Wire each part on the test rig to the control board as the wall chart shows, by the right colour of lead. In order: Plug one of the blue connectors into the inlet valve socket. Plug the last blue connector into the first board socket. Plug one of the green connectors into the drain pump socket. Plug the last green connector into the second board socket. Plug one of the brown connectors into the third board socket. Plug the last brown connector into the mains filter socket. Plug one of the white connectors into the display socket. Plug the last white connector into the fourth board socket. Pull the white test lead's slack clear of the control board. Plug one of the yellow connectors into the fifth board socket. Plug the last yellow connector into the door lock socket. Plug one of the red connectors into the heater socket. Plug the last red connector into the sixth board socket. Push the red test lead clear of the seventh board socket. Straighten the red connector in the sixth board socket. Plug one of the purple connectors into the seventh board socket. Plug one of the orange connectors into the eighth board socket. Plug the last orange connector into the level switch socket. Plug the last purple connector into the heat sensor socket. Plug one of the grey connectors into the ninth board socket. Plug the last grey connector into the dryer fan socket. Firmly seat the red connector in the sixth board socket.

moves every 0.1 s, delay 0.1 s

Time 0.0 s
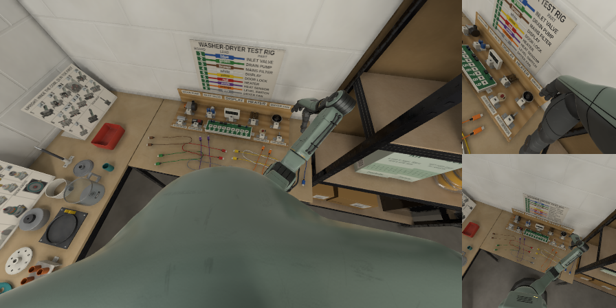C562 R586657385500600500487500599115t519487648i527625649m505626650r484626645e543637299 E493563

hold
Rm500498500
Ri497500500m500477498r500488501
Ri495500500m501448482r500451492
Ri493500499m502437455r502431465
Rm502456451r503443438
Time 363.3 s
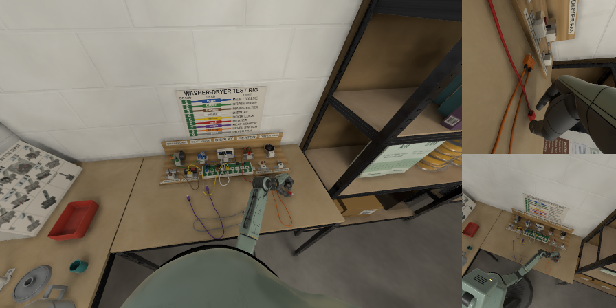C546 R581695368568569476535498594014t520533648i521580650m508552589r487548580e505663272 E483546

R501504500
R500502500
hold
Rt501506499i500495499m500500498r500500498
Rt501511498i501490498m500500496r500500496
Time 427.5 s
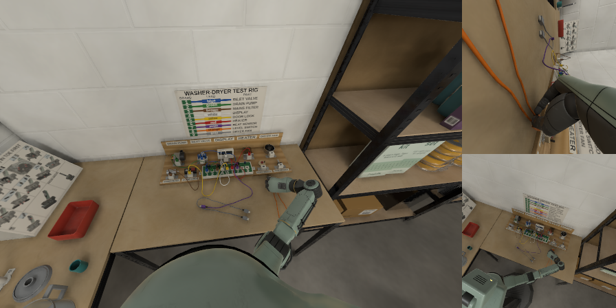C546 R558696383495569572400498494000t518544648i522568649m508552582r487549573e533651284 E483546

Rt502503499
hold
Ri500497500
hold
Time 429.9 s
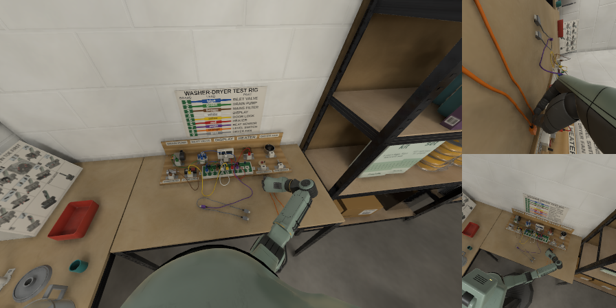C546 R551695382495570572400498494000t519548648i523564649m508553579r487550570e528654282 E483546

R492504499r500500501
hold
R498502500t501504499i500498500
Rr500500499
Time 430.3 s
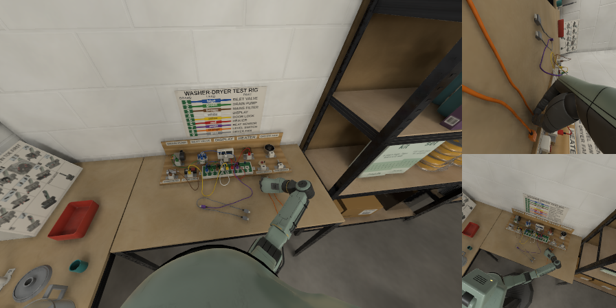C546 R549696382495569572400499494000t519548648i523563649m508553580r487550571e527655281 E483546

Ri500498500
R500500500t501504499i501497499r499500500
Rm500500501r500500501
Rt501504499
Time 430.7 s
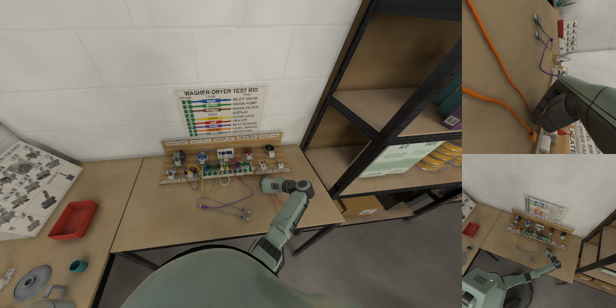C546 R549696382495569572400498494000t519549648i523562649m508553580r486550571e527655281 E483546

Ri500497499
Rr500500501
Rt501500500i499500500m500499502r500499502
Rt500493501i499508501m500499505r500499505
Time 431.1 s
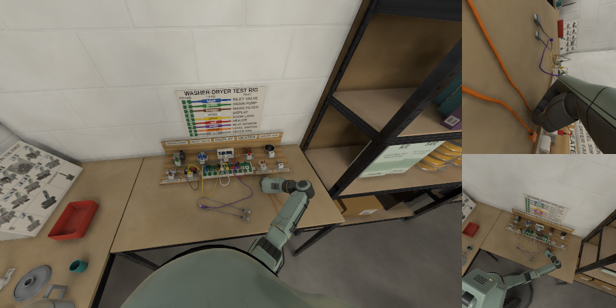C546 R549696382495570572400498494000t519549648i522562649m508553581r487550572e527655281 E483546

Rt500487501i498515501m500500507r500499506
Rt500486501i498514501m500500507r500499506
Rt500491500m500500503
Rt500497500m499500502
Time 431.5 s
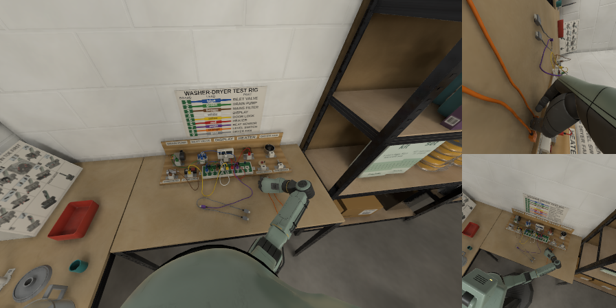C546 R549696382495570572400498494011t519535649i521577650m508552589r487548579e527655281 E483546

hold
hold
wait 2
R499491500
R499478501
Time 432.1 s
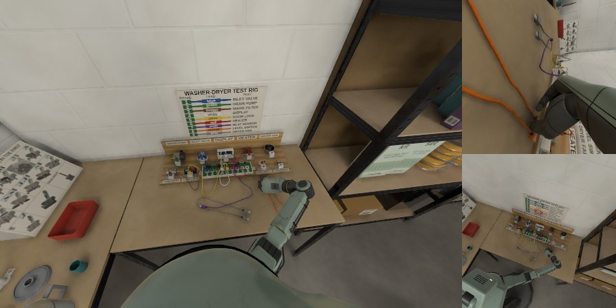C546 R549694382495570572400498494012t519534649i520578650m508553590r487548579e527655281 E483546

R499464502
R499455504
R499474505
R500503505t500501500
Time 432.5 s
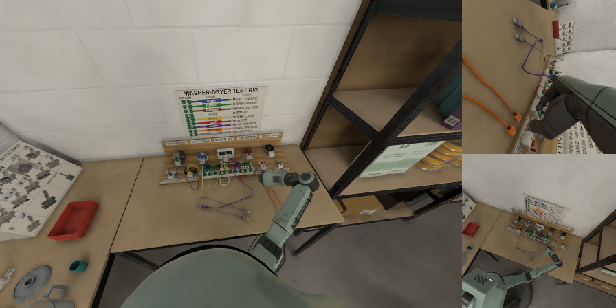C546 R549680383495570572400499494012t519534649i520578650m508553590r487548579e528653283 E483546

R500517504t500498500i500502500
R500515502
R500509499
hold
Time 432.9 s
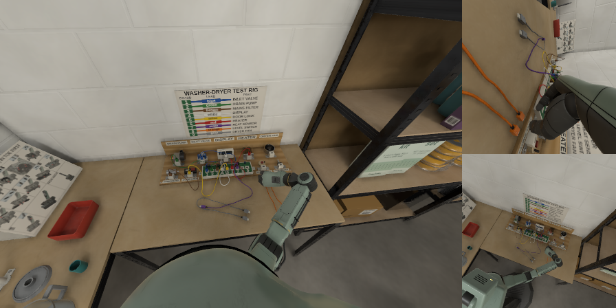C546 R549686384494570572400498494014t519532649i521579650m508553590r487548579e528653283 E483546

hold
hold
hold
R501507503500495500500
R502513505500490500500
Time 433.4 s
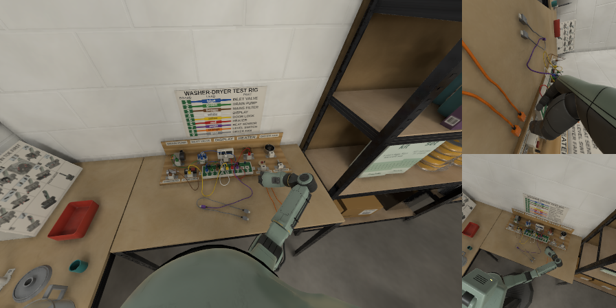C546 R549687384493569572400498491015t519532649i521579650m508553590r487548579e529652284 E483546

R502518506500491500500
R501521506500495500500
R499517504
R499511501
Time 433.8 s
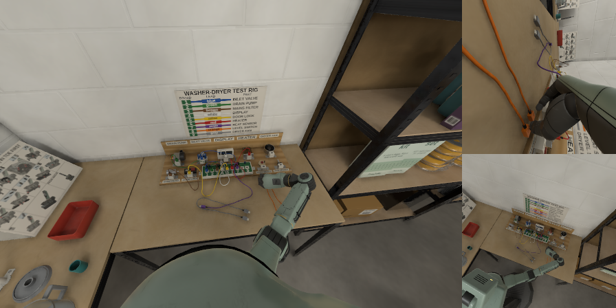C546 R549694387486569571402498482014t515533648i521579650m508553590r487548579e532649289 E483546

R499508500499500500500t505502500i500498499
R499507501t508503501i500498500
R499506502i500498500
Rt508505501i500496500
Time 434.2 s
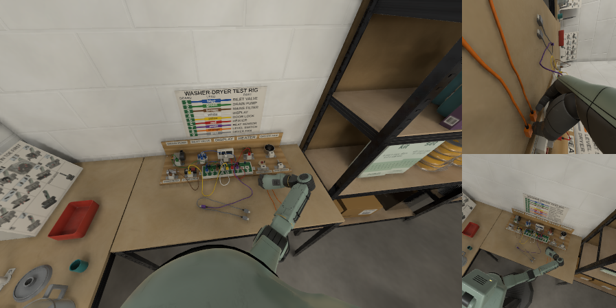C545 R549695387486569572402499482012t512534648i521577650m507553590r487548579e532649289 E483546

Rt507506501i500494500
Rt507507500
Rt508508500i501495500
Rt508505501i501494500
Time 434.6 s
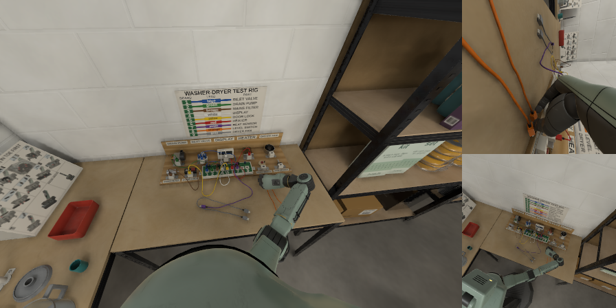C546 R549696387486569571402499482003t517540649i521572651m507553590r487548579e532649289 E483546

Rt502505498i501494498m500500499
Rt501515495i502485495m501500496r500500497
Rt502524491i504477490r500500496
Rt503525490i505475489m500500496
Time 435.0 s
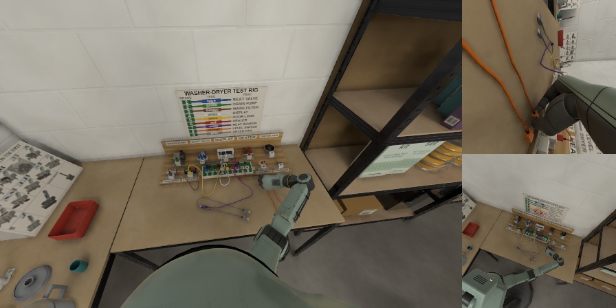C546 R549696387486569571402498482001t517542648i521571650m508553587r487548577e533648289 E483546

Rt504525491i505474489m500500496r500500497
Rm500500496r500500497
Rm500500496r500500497
Rt508522492m500500496r500501497
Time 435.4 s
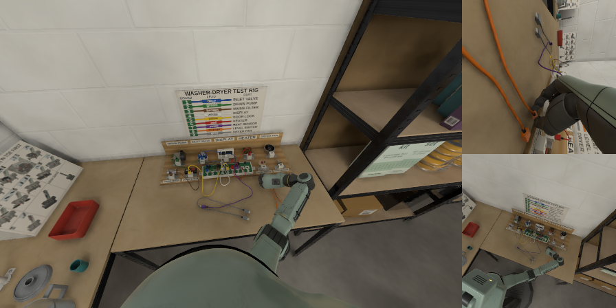C545 R549694388485568571402498482000t512546647i530568650m508553582r487548573e533648290 E483546

Rt510521492m500500496r500501497
R501501501500500500500
Ri495478490m500501497r500501497
hold
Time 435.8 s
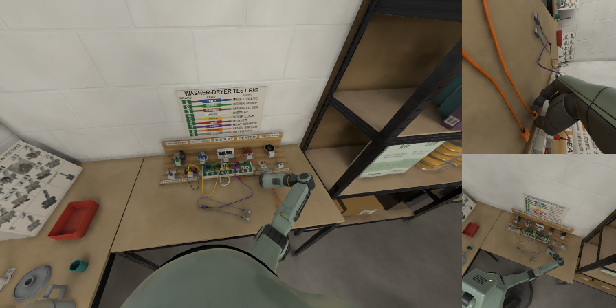C546 R548694388485568571402497482000t511546646i528569650m508553577r487550570e533648290 E483546

hold
Ri505475490r500502499
R499499500t509524492
Rt507524492
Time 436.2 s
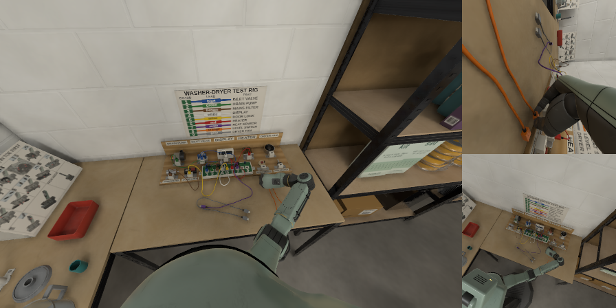C546 R549694388485568571402498482000t513542647i522569650m508554576r487552568e533648290 E483546

hold
Rt504517495i502484494
Rt501504499i500497499
Rt501500500i500501500
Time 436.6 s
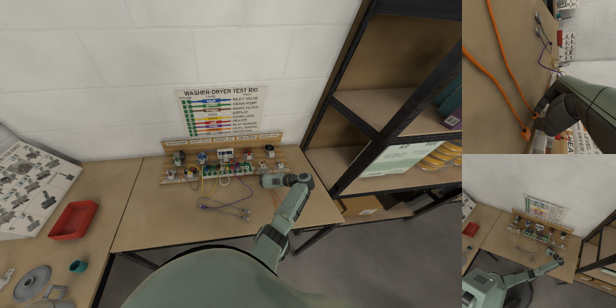C546 R548694388485568571402498482001t511542648i523569650m508554576r487552567e533648290 E483546

Rt501500500i500501500
Rt501499500
Ri500500499
Rt501497500i500503500
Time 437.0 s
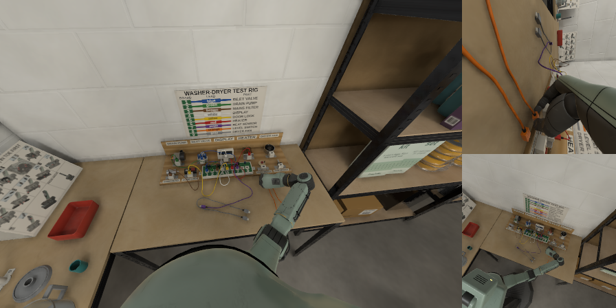C546 R548694388485568571402498482004t512540648i522571650m508554576r487552567e533648289 E483546

Rt504493500i499508500m500498504r500498504
Rt505494500i498507500m500497505r500497508
Rt505497501i498504500m500498509r500497508
R501497499499500500500m500500507r500499506
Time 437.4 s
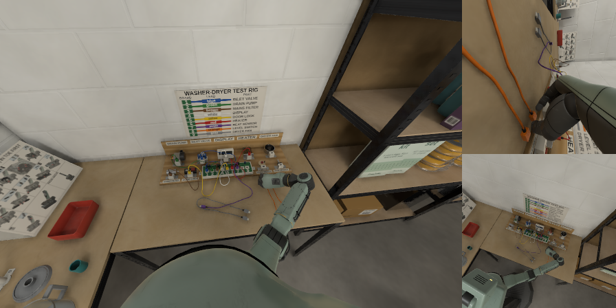C546 R548694388485568571402498482012t517533648i521579650m508551582r487549575e533648290 E483546

R501489497499500499500t502501500i500499500r500500504
R502478496i500499500m500500503r500500503
R501463495t501500500m500500503
R501460496m500501502
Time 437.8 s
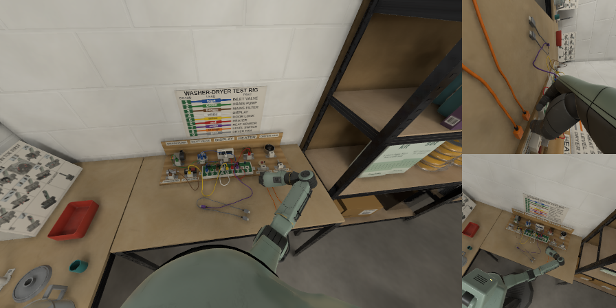C546 R549684386486569571402498482011t519534648i521579650m508551588r487549579e532649289 E483546

R501486496m500501502
R501511496t501499500i500501500
R501518497
R500513499t500499500
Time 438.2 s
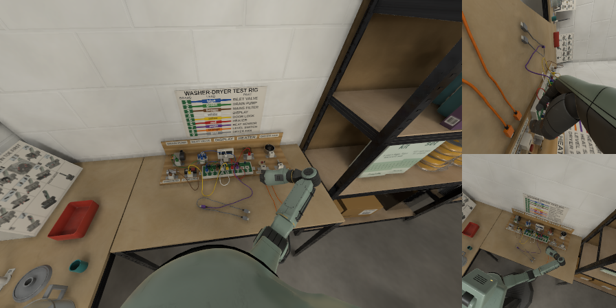C546 R550684384486569571402498482013t520533649i521579650m508552589r487549579e532649288 E483546

R499507500
hold
hold
hold
hold
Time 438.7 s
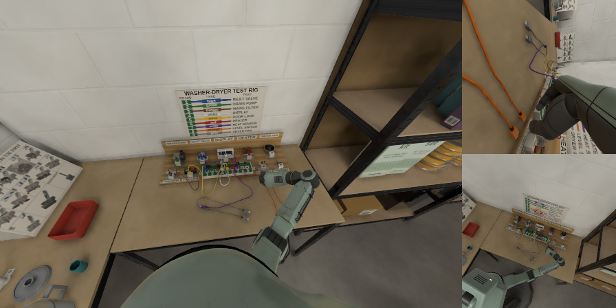C546 R549686385486569571402498482014t520533649i521579650m508552590r487549579e532649288 E483546

R500507503499496500500
R500515506500492500500
R500519508500493500500
R500520507500496500500
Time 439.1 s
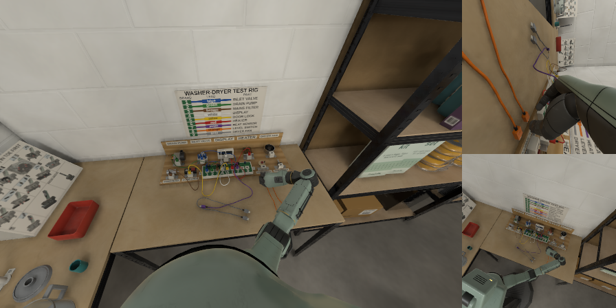C546 R549691387480569569404498474014t520533649i521579650m508552590r487549579e535645292 E483546

R499515504
R499509501
R499505500
hold
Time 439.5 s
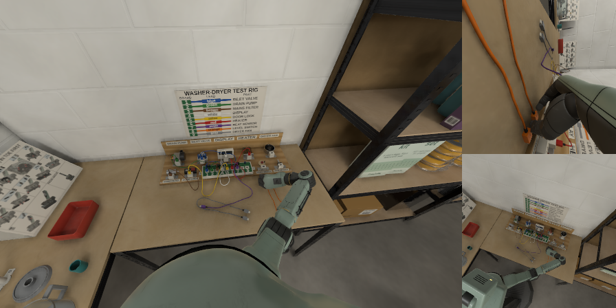C546 R549696388479569569404498472014t519533649i521579650m508552590r487549579e536644294 E483546

hold
Rt501502500i500498500
Rt501506499i501493499m500500499
Rt502512497i502487497m500500497r500500497
Rt502515496i502485495m500499496
Rt501512497i502487496m500500496r500500496
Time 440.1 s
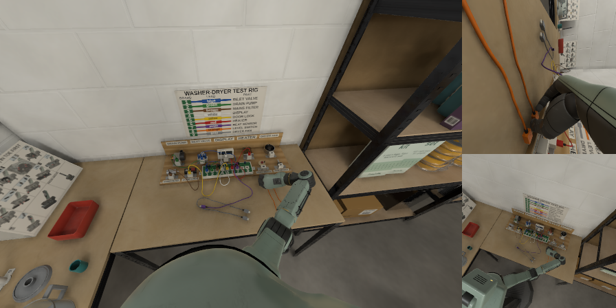C546 R549696388479569569404498472003t520540647i522572649m508552587r487549578e536644294 E483546

Rt502519494i503481493m500500496r500500497
Rt502517494i503484494m500500496r500500497
Rt502519493i503481493m500500496r500500497
Rt502516494i503484494m500500496r500501497
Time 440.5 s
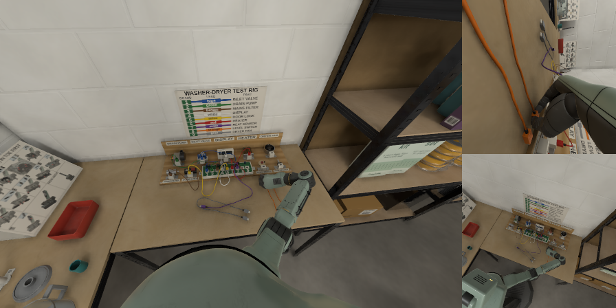C546 R549696388479569569404498473000t520542647i522571649m508552582r487549573e536644294 E483546

Rt502518494i503481493m500500496r500501497
Rm500500497r500501497
R500498500t503520493i504479492m500501497r500501497
R499487501
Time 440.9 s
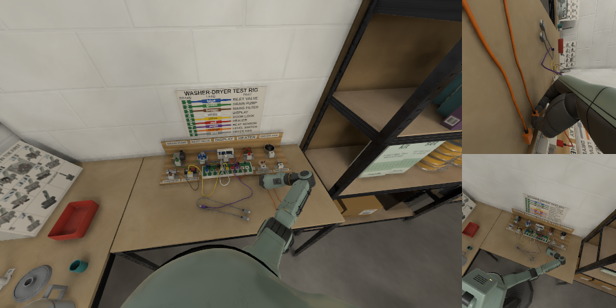C546 R549696388479569569404498473000t520542647i521571649m509552578r487550569e536644294 E483546

R497476501498501500500t501514496i502486495m500501498r500501498
R494472502490506500500t501507499i500493498m500501499r500502499
R492473503481512500500t502510497i501490497
R491476504477516499500t502513496i502487496
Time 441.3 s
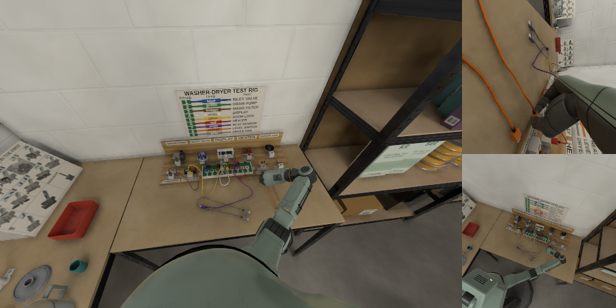C546 R547687388483576562402496479002t519541648i521571649m509554575r487552567e534644295 E483546

R490480505475518499500t502515495i502485495
R489484505475521499500t502519494i503481493
R489486505476523498500t503521492i504479492
R489488504477525497500t502515495i502485495
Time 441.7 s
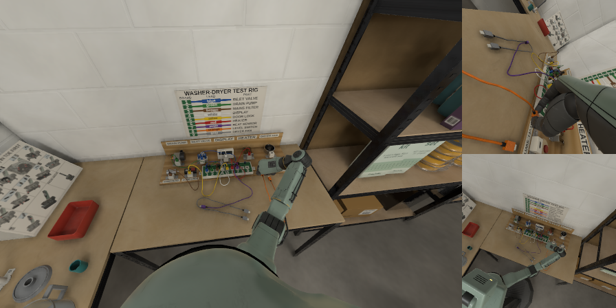C546 R543679389500595532401496511001t519542648i521571649m509554575r487552567e530642301 E483546

R489489505479527497500t503517494i503483494
R489490505480529496500t502514495i502485494
R489492505482531496500t503517494i503482493
R489493504485533495500t503519493i503480492
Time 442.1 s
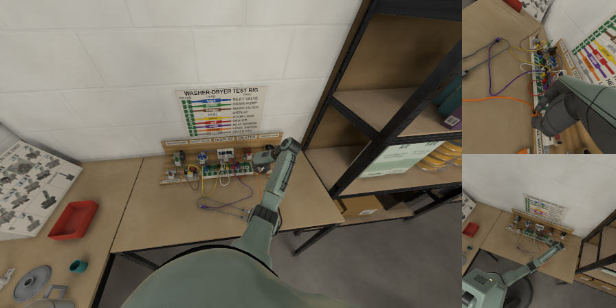C546 R539675389511599497414511550002t520542648i521571649m509554575r487552567e525640307 E483546

R490494504488533495500t503521492i504480492
R490494504490534495500
R491495503492535496500
R491495502495535496500
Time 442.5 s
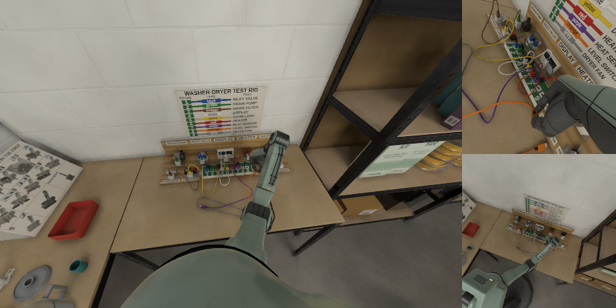C546 R535672390510596473451528583001t520542647i523571649m509554575r487552567e519641308 E483546

R491495502498535496500
R491496501501536496500
R491497500504536496500
R491497500506535497500
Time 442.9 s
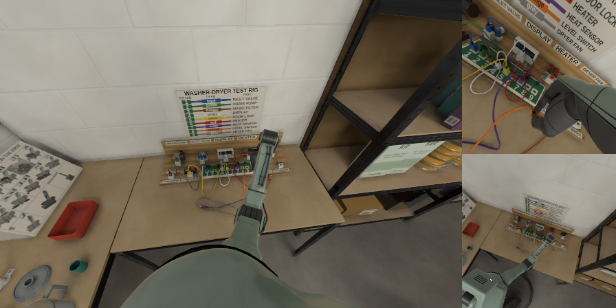C546 R531670390499595469503531595001t519542647i523571649m509554575r487552567e513645305 E483546

R491497500508534498500
R491498500510534499500
R491498499513533500500t505520493i502479492
R491499499515532501500
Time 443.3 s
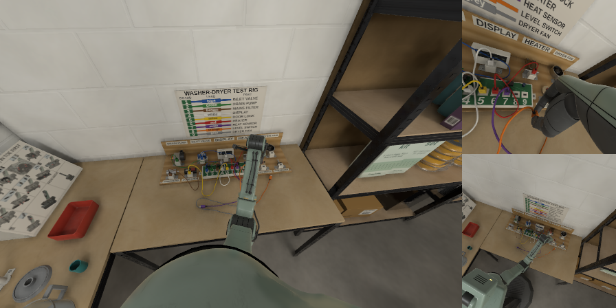C546 R527669391488598487552518583001t519542647i523571649m509554575r487552567e506651297 E483546

R491500499517531502500
R491501499519530503500
R490502499521528504500
R490503499522526505500
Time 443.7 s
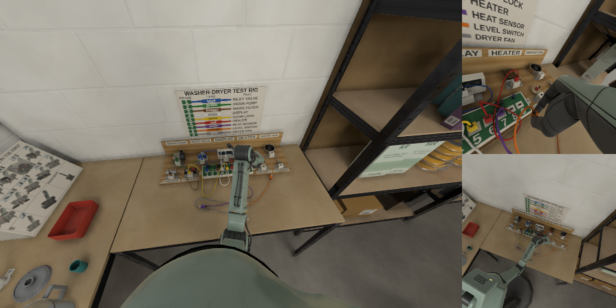C546 R523669392486597521585501553001t520542647i522571649m509554575r487552567e499658285 E483546

R491504499522523505500
R492505501522521506500
R493506502522519506500
R493507503520516506500
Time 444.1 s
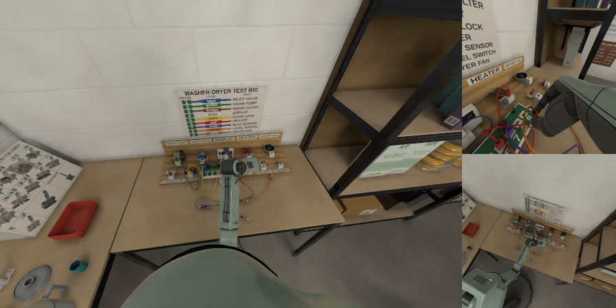C546 R519670394491583556598497520001t520542647i522571649m509554575r487552567e495663273 E483546

R494508505514510505500
R496509507507505502500t503515495i502485495
R498505505t502507498i500493498
R499502502
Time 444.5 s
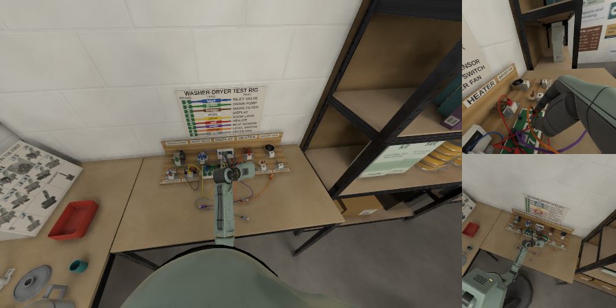C546 R517673397495571570600500507002t521542647i522571650m509554575r487552567e494664270 E483546

hold
hold
hold
R501500500500501501500t501509498i501490497
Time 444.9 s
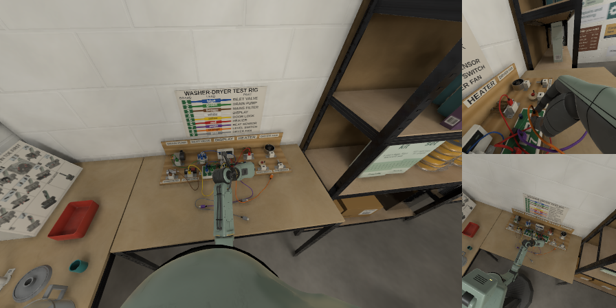C546 R517673397495571570600500507002t521541648i521572650m509554575r487552567e494664271 E483546

hold
R500500500500500500500
hold
R499500505
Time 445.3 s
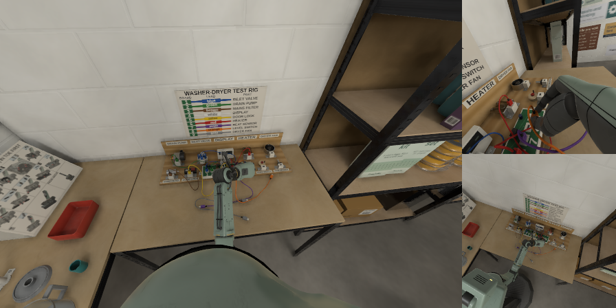C546 R517673397495571570600500506002t521541648i521572650m509554575r487552567e494663271 E483546

R499501511
R499503515500499499500
R499507516t500509497i502490497
R499510513499499499500
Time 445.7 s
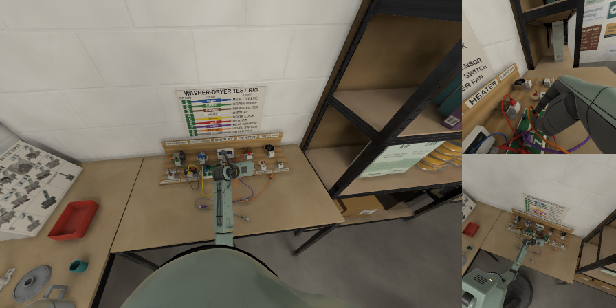C546 R517674402495571570600499507002t521541648i521572650m509554575r487552567e493662275 E483546

R500514509499499499500t500511497i502489497r500499500
R500514505t501509497
R500512502i501490497
R500509501
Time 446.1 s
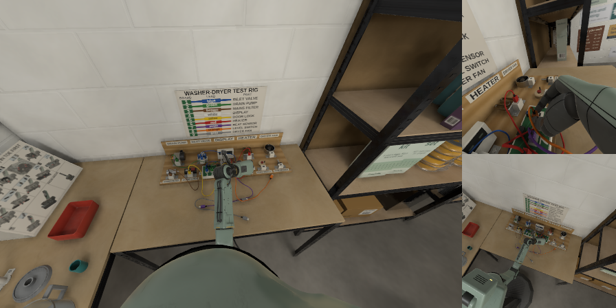C546 R517680406495572569600498508002t519541648i522571650m509554575r487552567e493662277 E483546

R500507500i501490497
R500505500
R500504500
R500504500
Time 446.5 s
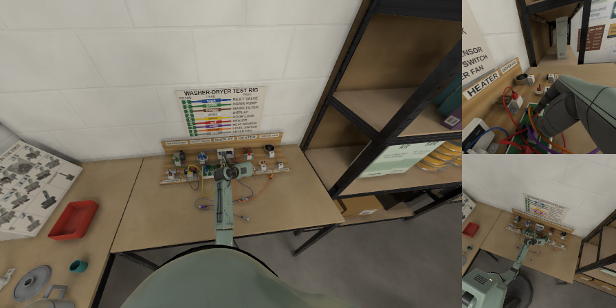C546 R517683406495572569600499508002t519541648i521571650m509554575r487551567e493662276 E483546

R500505500
R499505500
R499505500t501511497i502488496
R499505500t501513496i502486495
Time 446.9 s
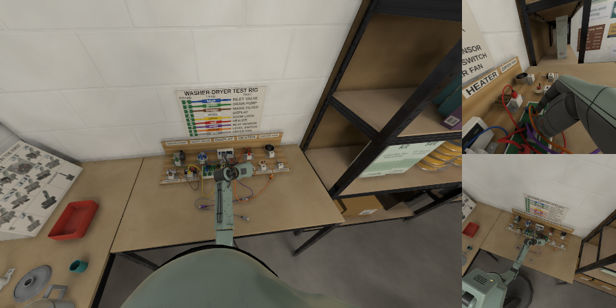C546 R517684406495572570600499508002t520542647i521572650m509554575r487551567e493662276 E483546

R499506500t501515495i503483494
Rt501518494i503481493
Rt502520493i504479492
Rt502522492i504476490
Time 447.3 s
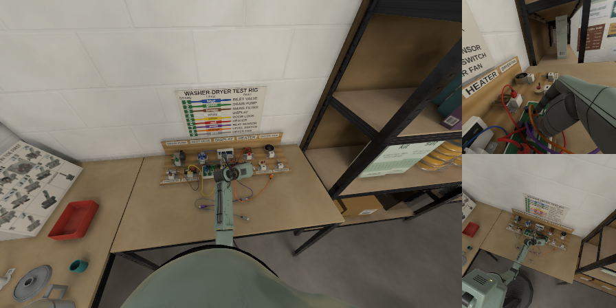C545 R517684406495571570600499508001t520543647i521571650m509554575r487551567e493662276 E483546

hold
Ri504476491
hold
hold
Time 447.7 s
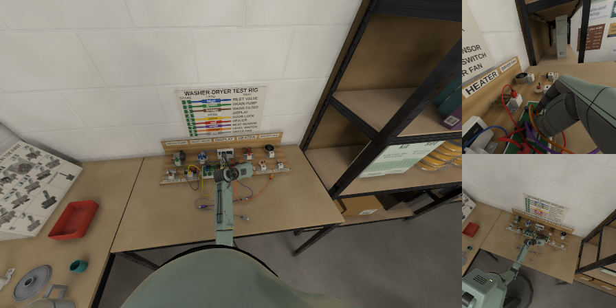C545 R517684406495571570600499508001t521543647i521571650m509554575r487551567e493662276 E483546

R498504501498501497500
R497504502497502495500
R498506502497501497500
R499507501498498499500
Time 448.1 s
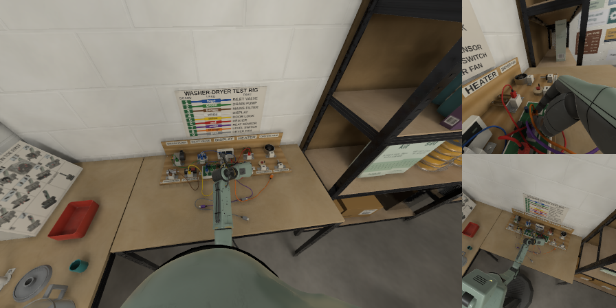C545 R516684406500573568600494507000t521543647i521572650m509554575r487551567e493661278 E483546

R500509501499496500500
R500512501499495500500
R500512502499495500500
R500513502499496500500
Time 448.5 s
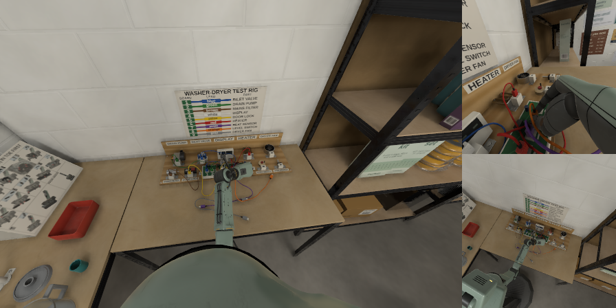C545 R517685407495573568599494513000t522544647i521572650m509554575r487551567e494662276 E483546

R499514501
R499514501498499500500
hold
hold
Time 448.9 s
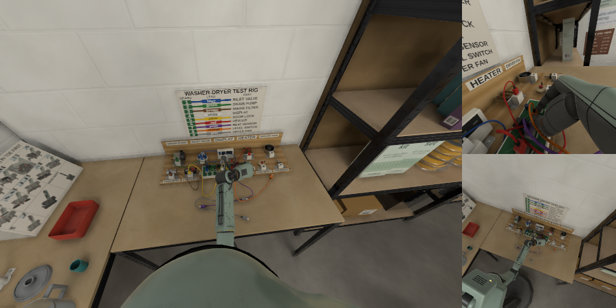C545 R517686407494573568599494515000t522543647i521572650m509554575r487551567e494662275 E483546

R499506501
R499502501
R499500501
R499499501
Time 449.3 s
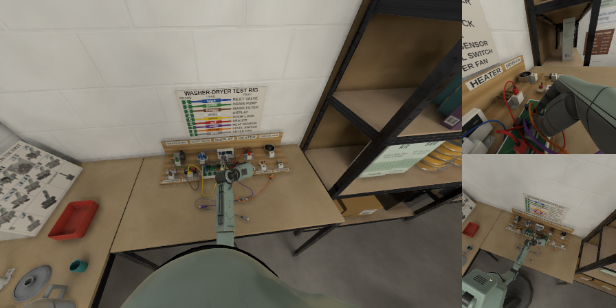C546 R517686406494574567599494515000t521543647i521572650m509554575r487551567e494662275 E483546

R499499501
R499499500t501519494i504478492
Rt500512497i503485495
Rt500510498i502487496
